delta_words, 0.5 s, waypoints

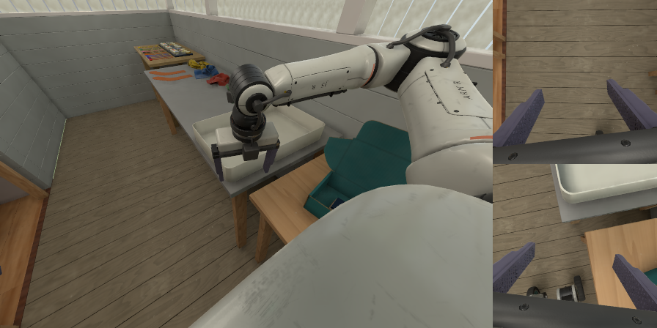R -6 358 325, -5 98 20, 97 0 24, 124. L -511 354 37, -21 95 23, 74 0 67, 100. Base. Head -36 45. Camera 1349, 0 71 71, 100 0 0

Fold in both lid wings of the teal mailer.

R right 1 up 1 near 1 tipaway 0 L right 1 up 1 near 1 tipaway 0 B552500498
